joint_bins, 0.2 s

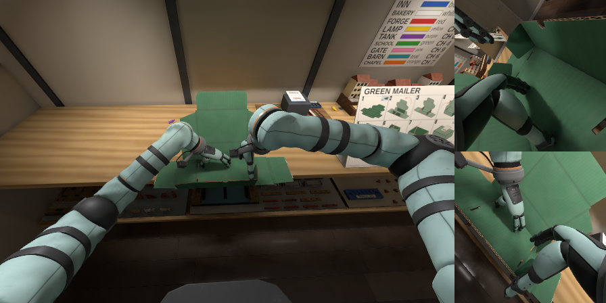R joints 77 50 -60 119 97 -108 108, 453 -82 972, -20 -1 -98, 97 14 -20, 81, tips 13 -10 103, 18 88 105, 3 90 105. L joints 56 22 -34 77 94 -87 -26, 545 18 863, 15 -2 -99, 1 100 -2, 81, tips 13 9 102, 18 -89 104, 3 -90 105. Torso joints 238. Base. Head -3 39. Camera 144 -4 1364, 69 -4 -72, -5 -100 1

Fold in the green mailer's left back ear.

128 128 128 128 128 128 128 255 128 128 128 128 128 128 128 128 128 128 128 128 128 128 128 128 225 128 128 128 128 128 128 128 128 128 128 128 128 128 128 128
